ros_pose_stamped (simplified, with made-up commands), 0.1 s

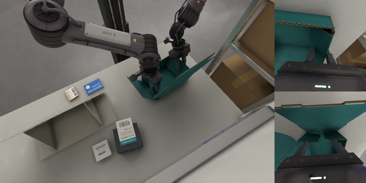R 445 -124 96, 3 11 -99, -100 1 -2, 84. L 459 87 68, 45 -3 -89, 4 100 -1, 36. Base. Camera 709 -379 734, -38 23 -90, 61 79 -6
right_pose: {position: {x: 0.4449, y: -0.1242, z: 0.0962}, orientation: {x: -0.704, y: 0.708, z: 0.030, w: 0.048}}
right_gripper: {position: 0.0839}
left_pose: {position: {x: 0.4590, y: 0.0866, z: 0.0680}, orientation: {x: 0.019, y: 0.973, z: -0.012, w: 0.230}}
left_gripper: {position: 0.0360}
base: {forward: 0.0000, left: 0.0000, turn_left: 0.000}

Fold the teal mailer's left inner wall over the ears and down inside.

right_pose: {position: {x: 0.4435, y: -0.1264, z: 0.0868}, orientation: {x: -0.703, y: 0.709, z: 0.036, w: 0.039}}
right_gripper: {position: 0.0840}
left_pose: {position: {x: 0.4578, y: 0.0986, z: 0.0391}, orientation: {x: 0.020, y: 0.976, z: -0.004, w: 0.218}}
left_gripper: {position: 0.0257}
base: {forward: 0.0000, left: -0.0002, turn_left: -0.001}
